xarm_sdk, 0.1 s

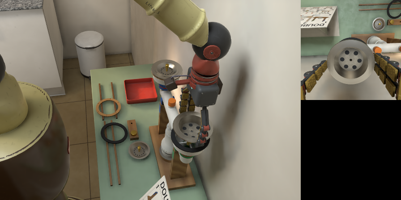R 584 -174 372, -1 0 -100, -1 100 0, 112. Camera 351 -675 1011, 15 69 -71, 98 -19 2
arm.set_servo_cartesian([583.8, -173.8, 371.5, 180.0, -0.8, -179.6])
arm.set_gripper_position(719)

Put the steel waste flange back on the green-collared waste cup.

arm.set_servo_cartesian([582.7, -172.8, 366.8, 180.2, -0.5, -179.5])
arm.set_gripper_position(690)
